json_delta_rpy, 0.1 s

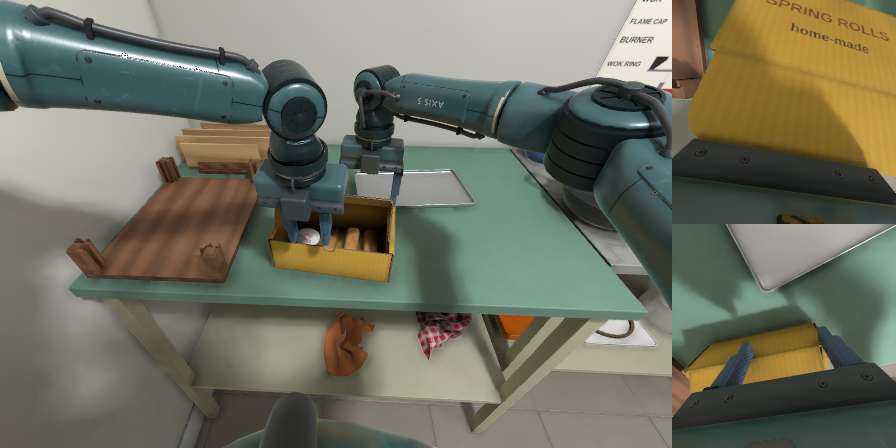R 591 -135 81, -4 1 -100, -29 -96 0, 90. L 445 -10 127, 12 -4 -99, -28 -96 0, 40. Base. Head -7 41. Camera 113 -10 433, 75 -9 -66, -12 -99 0

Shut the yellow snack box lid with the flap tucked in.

{"right": {"position": {"x": -1.2, "y": 8.4, "z": -1.6}, "rotation": {"roll": 0.0, "pitch": 0.4, "yaw": 0.0}}, "left": {"position": {"x": 1.1, "y": -0.4, "z": 2.8}, "rotation": {"roll": 0.2, "pitch": 0.2, "yaw": 0.0}}}
